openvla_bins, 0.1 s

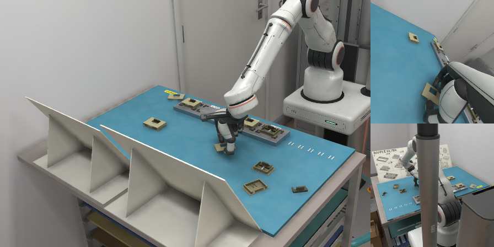R 137 84 1627, 6 85 52, -17 -50 85, 30, tips 23 31 157, 23 102 158, 9 61 105, -14 57 94, -30 56 85. Base. Camera 904, -7 -87 -50

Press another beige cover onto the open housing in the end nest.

128 130 129 128 128 128 47 128 127 129 128 130 129 128 128 128 128 128 128 128 128 128 128 128 128
